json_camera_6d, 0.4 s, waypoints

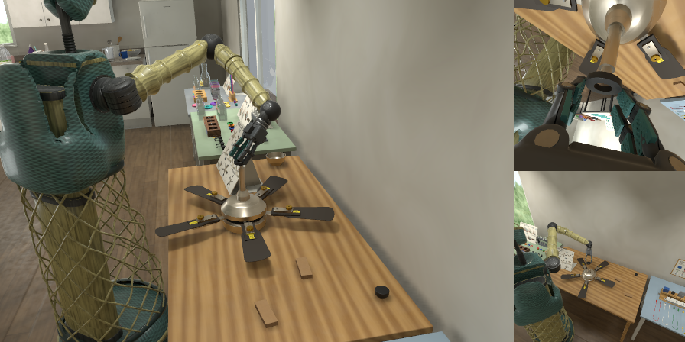R -72 -59 1789, -55 82 -12, 60 29 -75, 53. Base. Camera 1708, -4 -92 -39
{"arm": {"position": [-0.072, -0.059, 1.789], "rotation": [0.582, 0.484, 0.653, 0.596, 0.292, -0.748], "gripper": 0.053}, "base": [0.000, 0.000, 0.000]}

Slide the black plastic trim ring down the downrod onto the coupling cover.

{"arm": {"position": [-0.070, -0.054, 1.793], "rotation": [0.582, 0.484, 0.653, 0.596, 0.292, -0.748], "gripper": 0.042}, "base": [0.000, 0.000, 0.000]}
